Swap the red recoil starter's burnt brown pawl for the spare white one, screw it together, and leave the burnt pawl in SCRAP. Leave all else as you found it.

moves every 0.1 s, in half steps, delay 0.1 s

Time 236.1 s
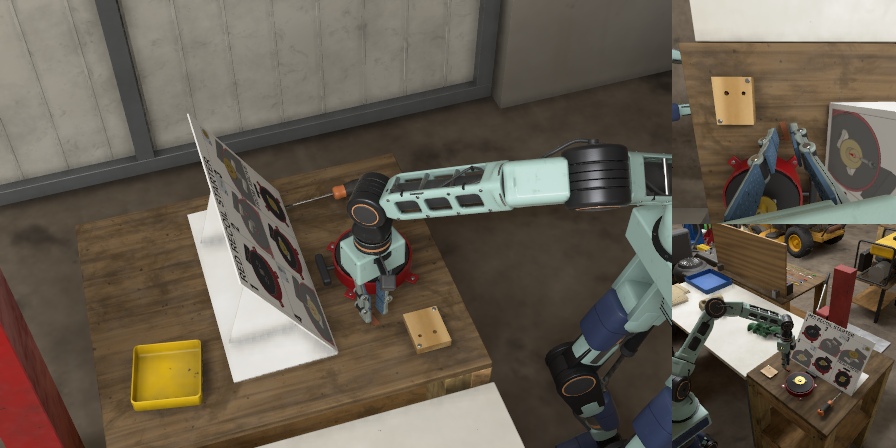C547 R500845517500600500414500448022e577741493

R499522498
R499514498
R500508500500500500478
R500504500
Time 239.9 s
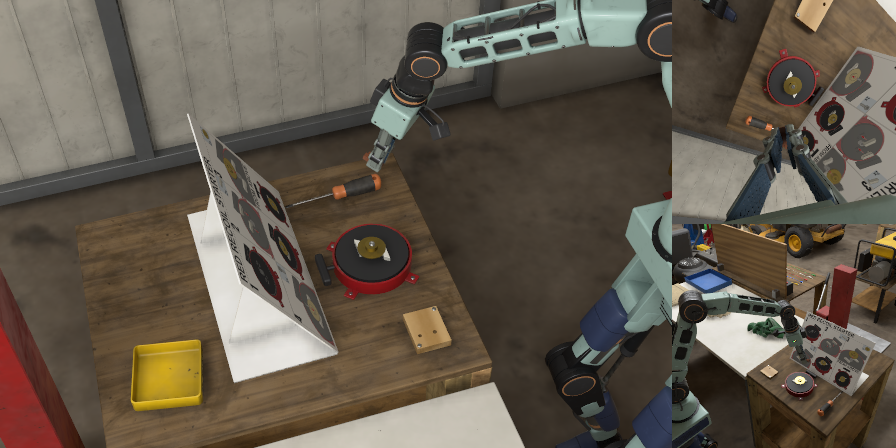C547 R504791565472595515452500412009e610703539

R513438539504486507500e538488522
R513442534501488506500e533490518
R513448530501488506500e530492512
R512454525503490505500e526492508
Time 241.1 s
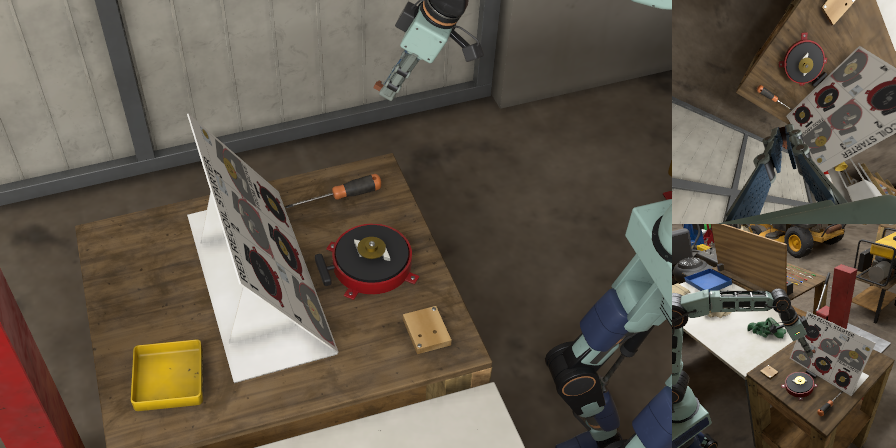C547 R510767579460591514468500405009e622700543

hold
B499499502
B499497503
B498496504
B498495505
B497494506
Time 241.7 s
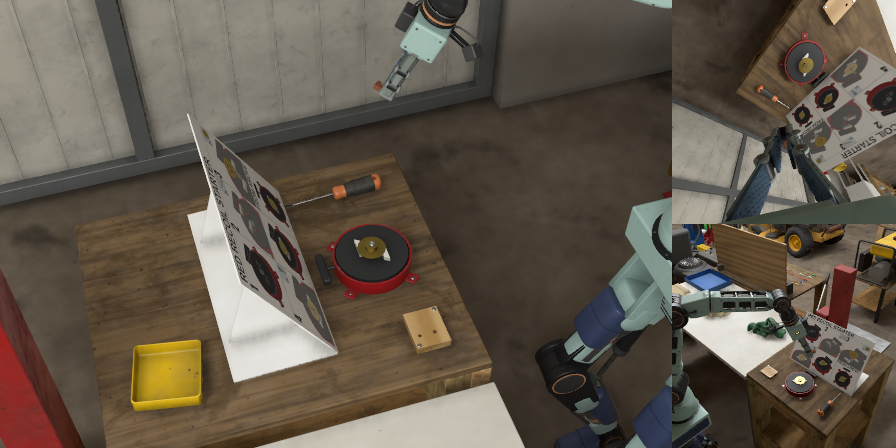C547 R510768579460591513469500405009e622700545

B497492507
B496491509
B496490510
B495490511
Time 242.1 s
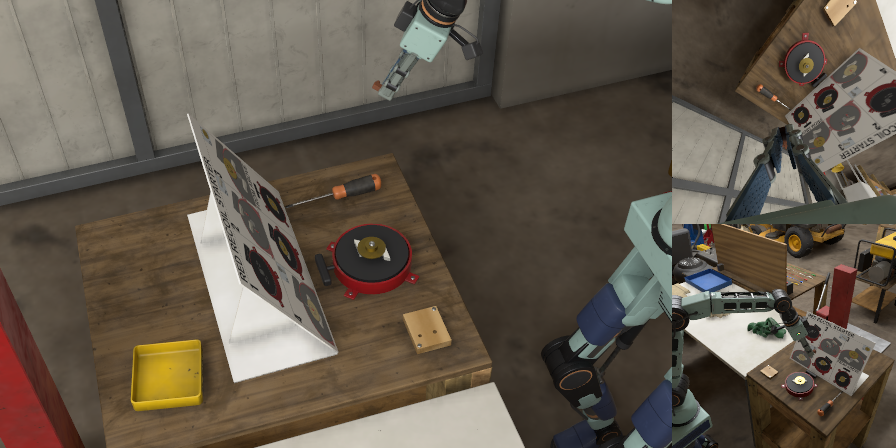C547 R509767579460591512472500404009e623700548

B495489512
B494487513
B494486515
B494485516
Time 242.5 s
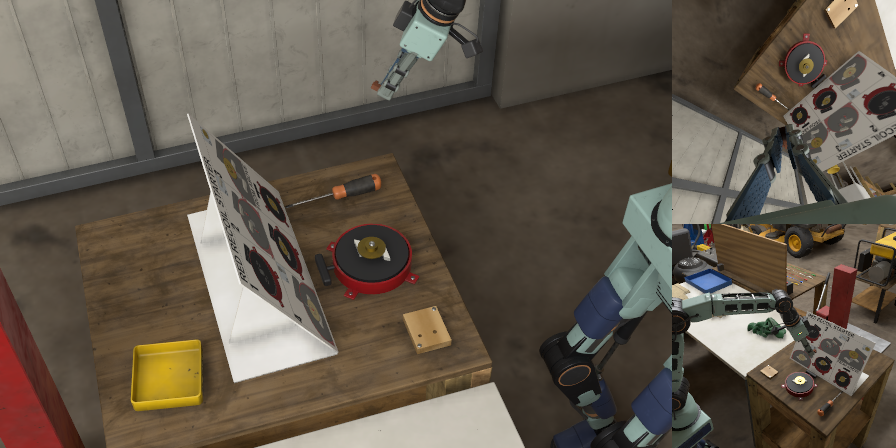C547 R508767580459591511476500403009e623700553

B493484517
B492483517
B492482518
B492480519
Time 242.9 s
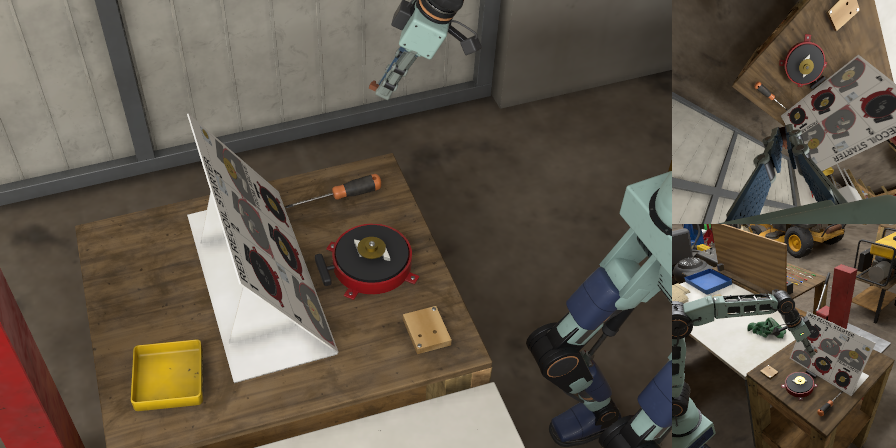C547 R508767580459591508481500402009e623700559

B491479521
B491479522
B490478524
B490477524
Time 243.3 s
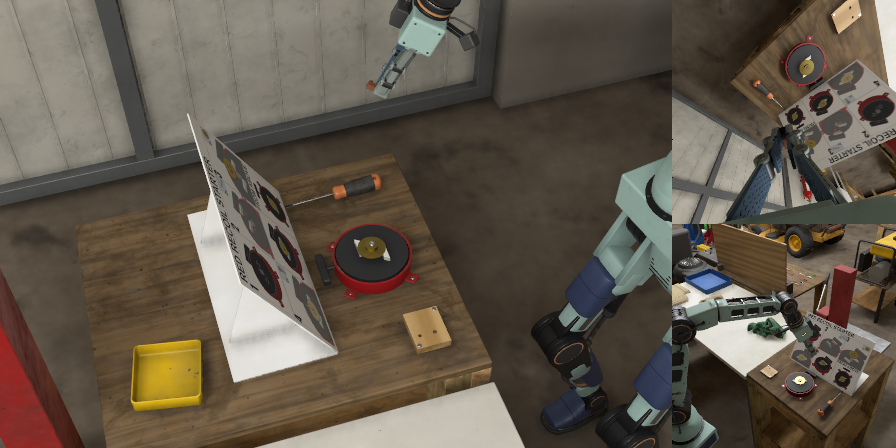C547 R506767580458591506488500401009e623700568

B490476525
B489474526
B489473527
B489472528
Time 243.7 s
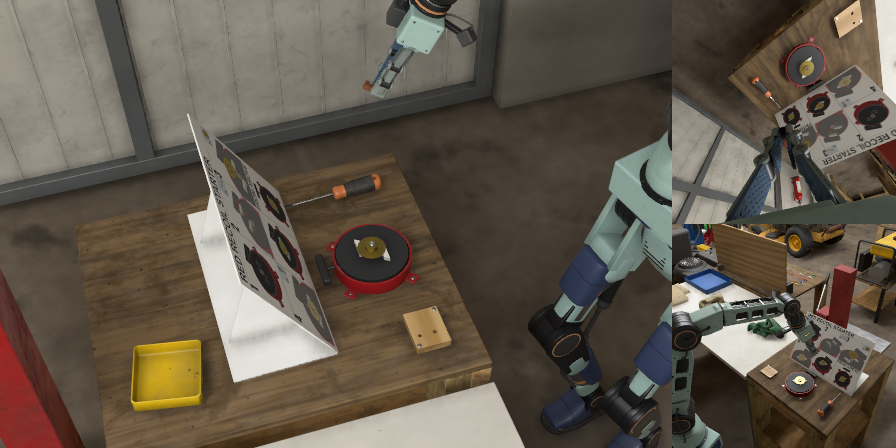C547 R505767581458591502496501400009e622700578

B488473528
B488472529
B487470531
B487469532
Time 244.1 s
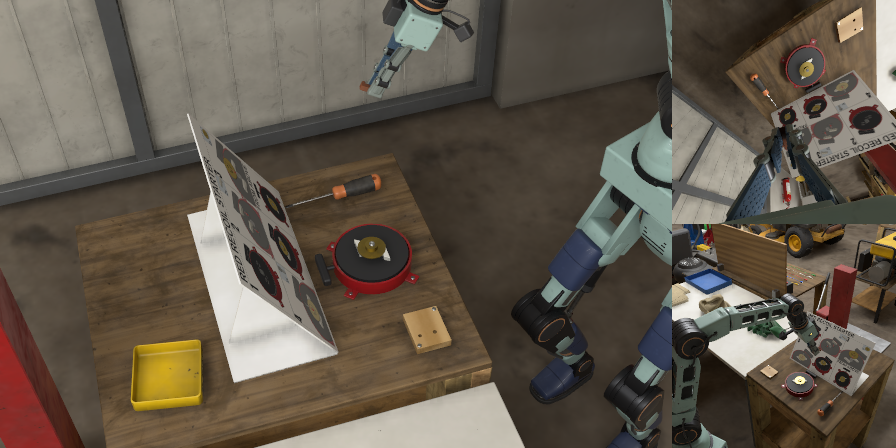C547 R503767581458591498506500400009e620700588

B487469531
B487467533
B486467533
B486467534
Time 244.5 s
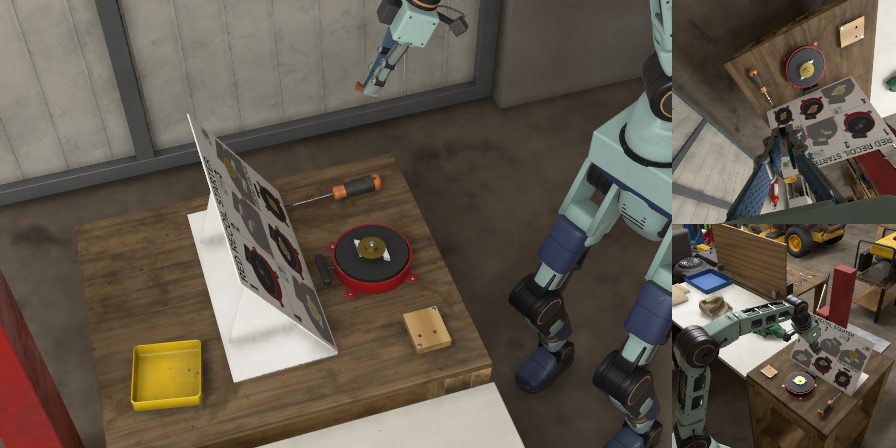C547 R501768581458591494514500401009e617700600

B486465536
B485465536
B485464536
B485464536
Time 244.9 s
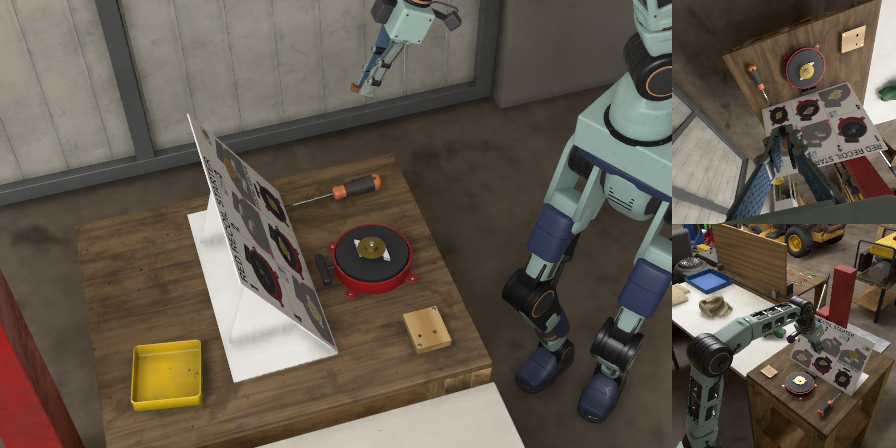C547 R499767581459591490525500403009e612700613

B485463538
B485464538
B485463538
B484462538
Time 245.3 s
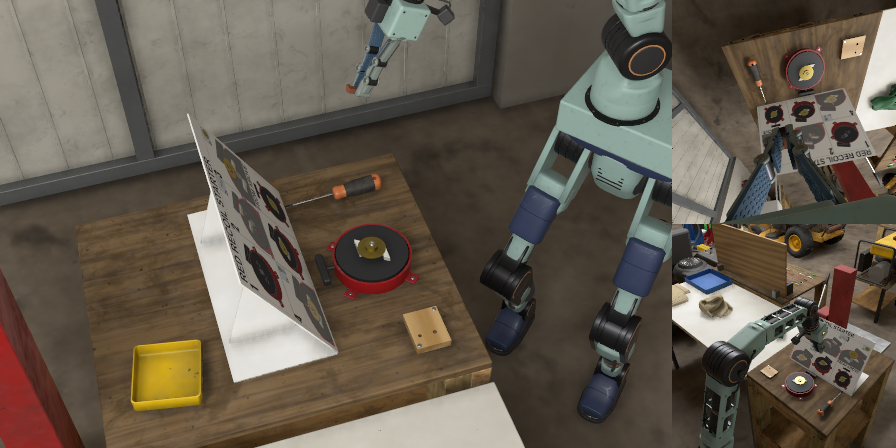C547 R496767581461591485536501407009e605700625

B484461540
B484461540
B484460540
B483459541
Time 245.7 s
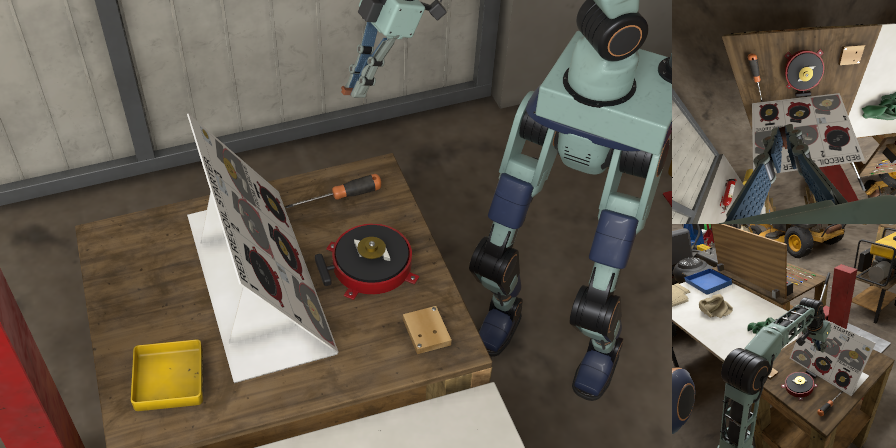C547 R494767580463591480547501412009e597700638

R499500503 B483460541
B483459542
B483458542
B484458542
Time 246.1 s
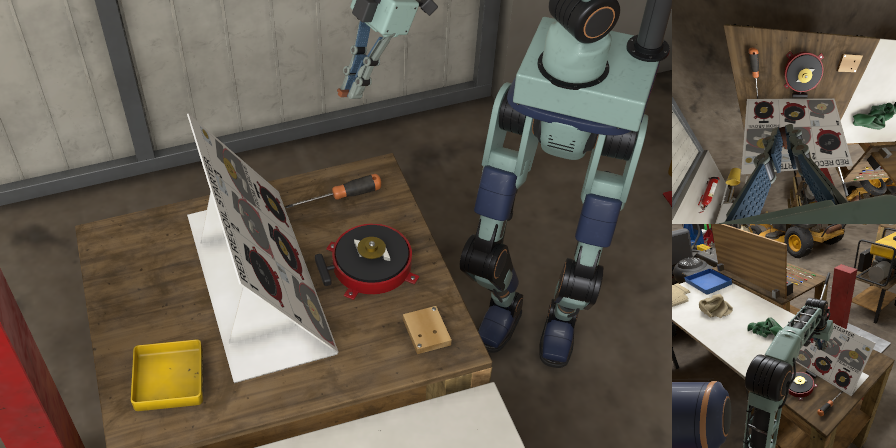C547 R491767579466591475559501420009e586700649

B484459542
B483459542
B482458543
B483458543
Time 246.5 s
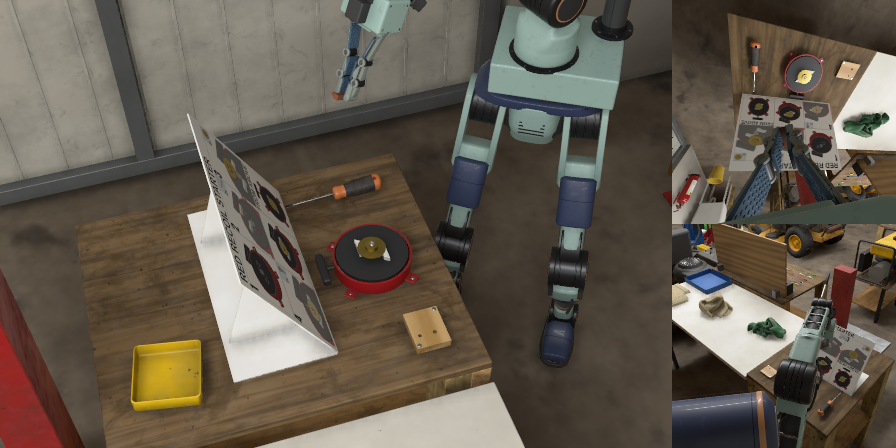C547 R489767578469591471569500428009e574700660

B483458543
B483458543
B483458543
B483458542
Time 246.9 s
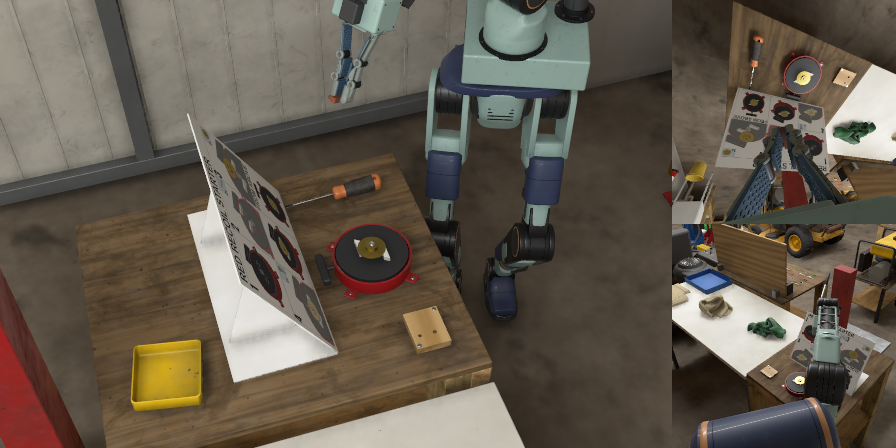C547 R487767576473591468577500436009e560700668

B483459542
B483459542
B483458542
B483458542
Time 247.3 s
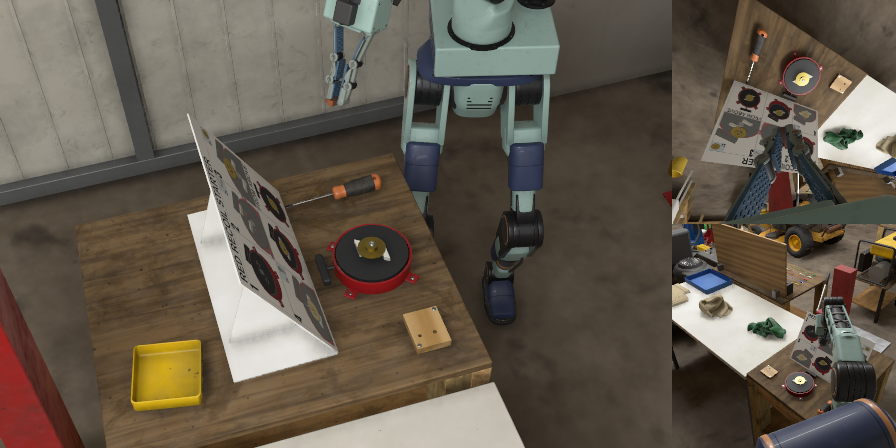C547 R485767575477591465585501447009e546700675

R500500500499498498500 B483458543
B483459542
B484460541
B484460541
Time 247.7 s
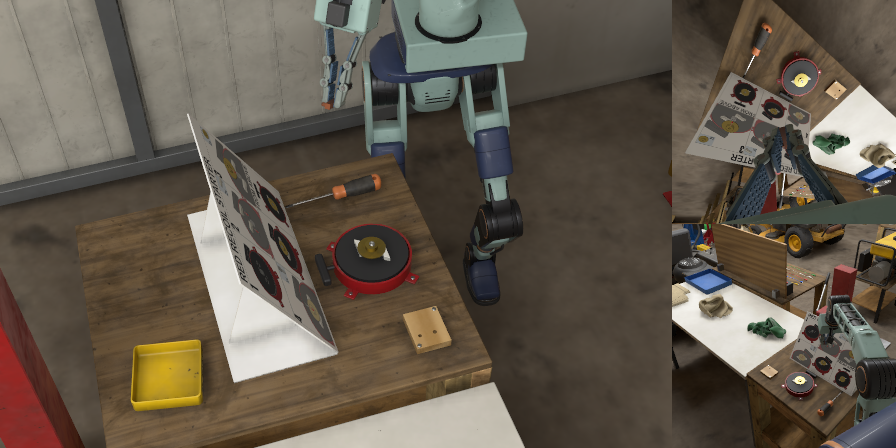C547 R484767573483591461591500459009e531700680

B483460541
B483459541
R500500500 B484460541
B484460540
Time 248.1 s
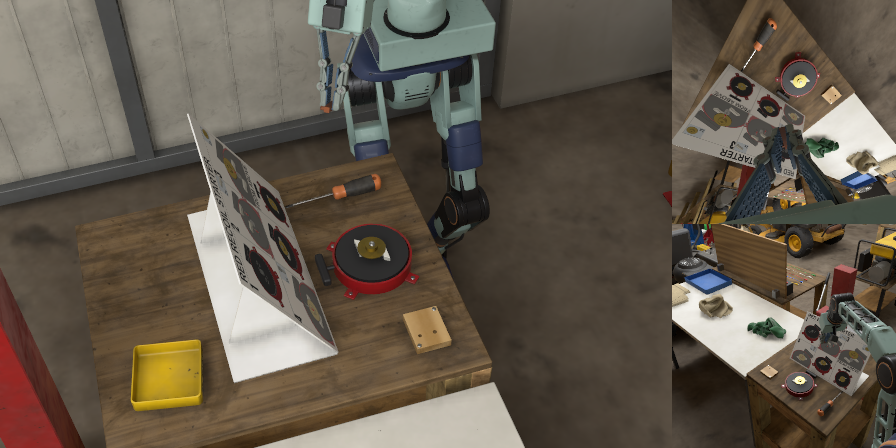C547 R482767570488591460596500471009e516700683

B484461539
B484462539
B484462539
B485463538
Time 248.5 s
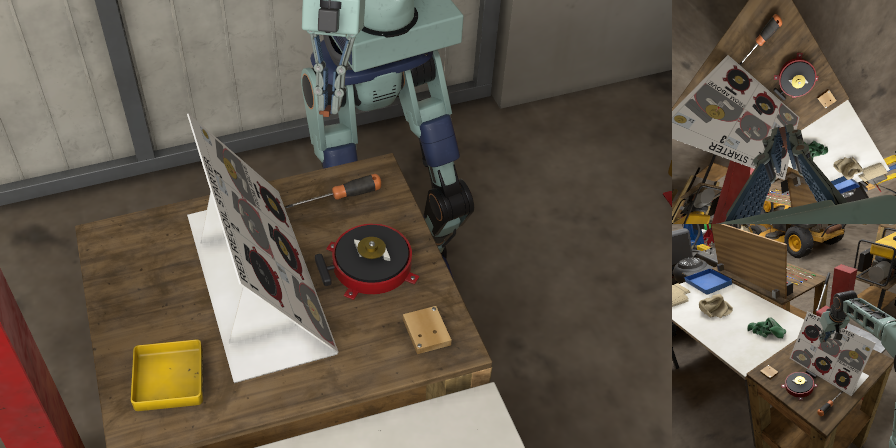C547 R481767568493591458598500482009e501700684

B485463538
B485463538
B485464537
B485466535
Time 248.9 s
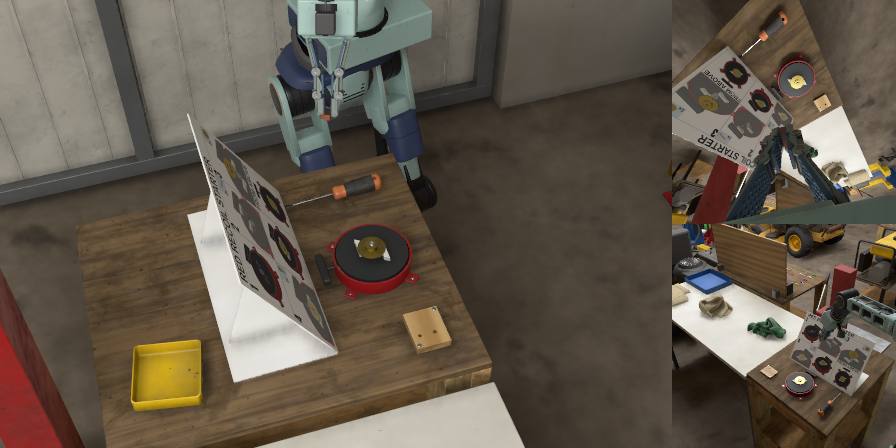C547 R481767566498591458600500494009e487700683

B485466535
B486467534
B487467533
B487467533
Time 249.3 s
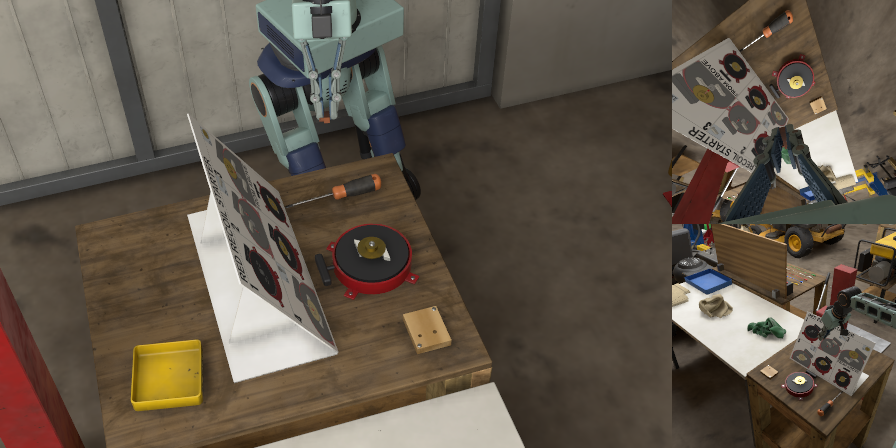C547 R480767564502591458600500504009e474700681

B487468532
B487469532
B487471530
B488472529
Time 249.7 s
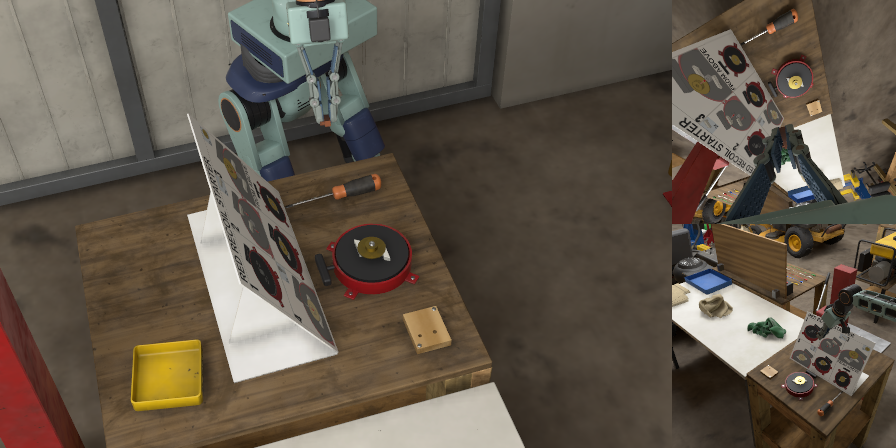C547 R480767562506591458599500514009e463700678

B488472529
B488472529
B489473527
B489475525
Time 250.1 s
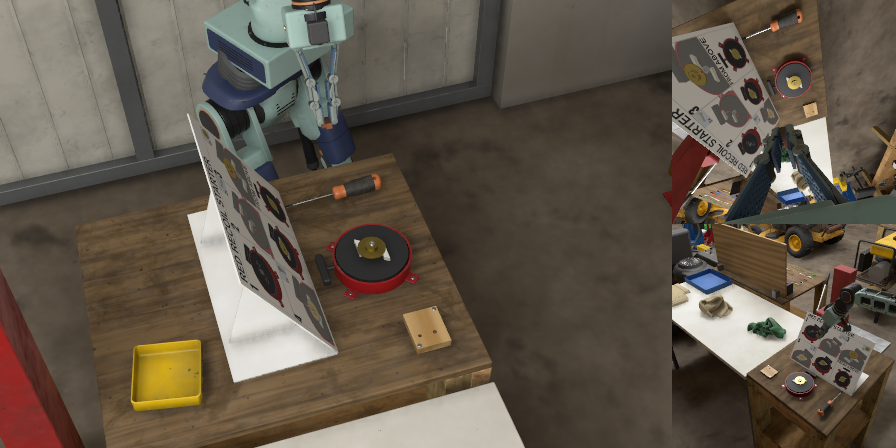C547 R480767560510591459597500523009e453700674

B490476525
B490477524
B490477523
B491478522
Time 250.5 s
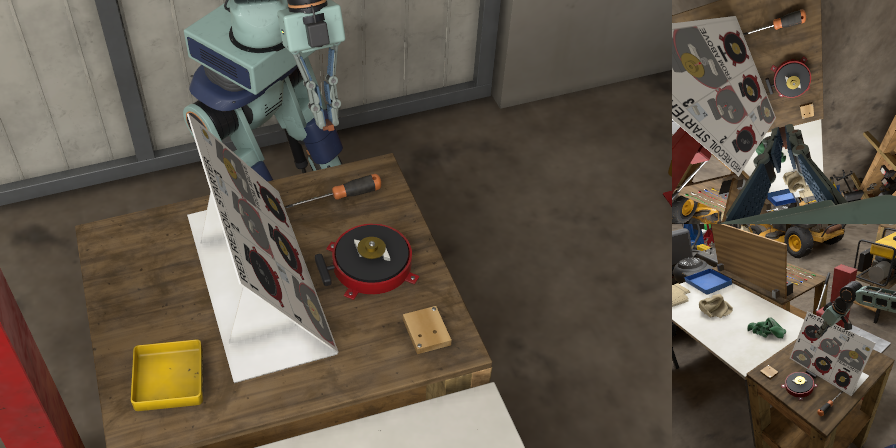C547 R480767559513591460596500530009e444700671

R500500500 B491479521
B492481520
B492482518
B493483518
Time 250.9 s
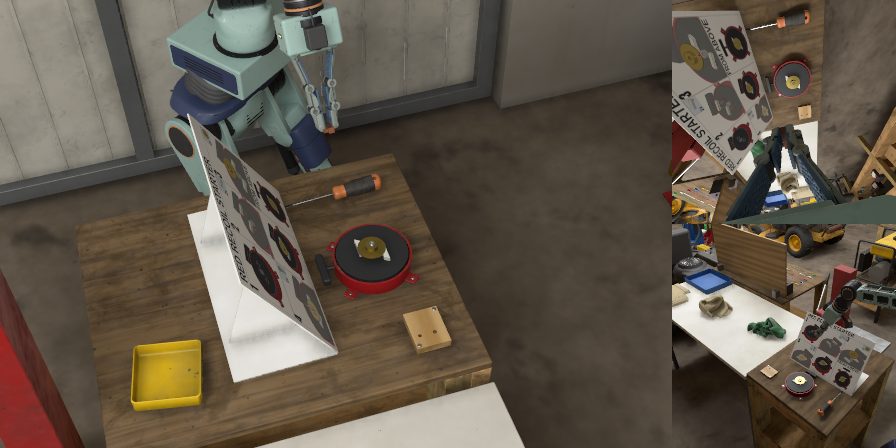C547 R480767557515591461594500535009e438700667

B493484517
B493485516
B493486514
B494487513
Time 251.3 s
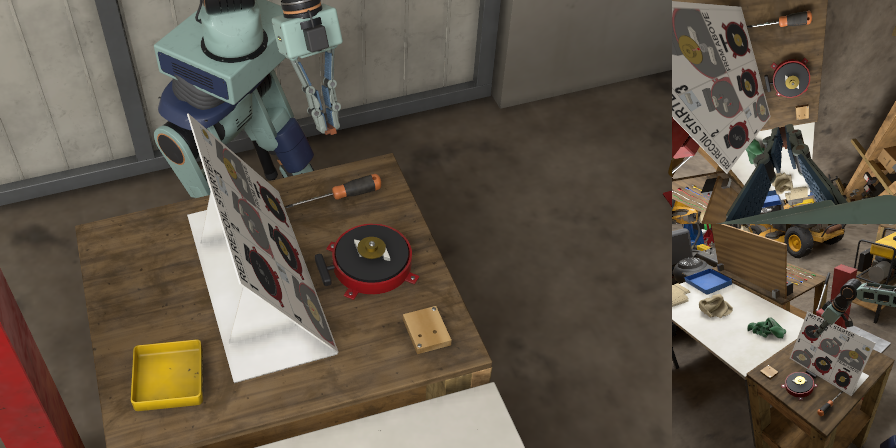C547 R481767556517591462591500540009e433700664

B495488512
B496489511
B496490510
B496492509
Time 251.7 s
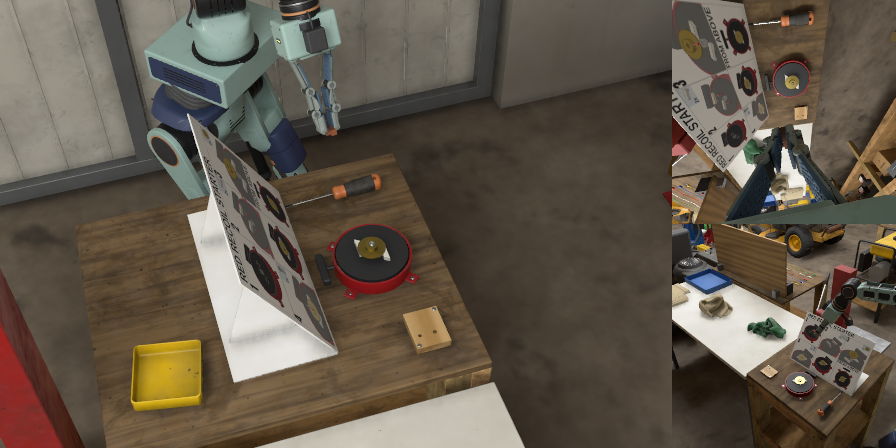C547 R481767555518591462590500543009e429700661

B497493508
B497494507
B498495505
B498496504
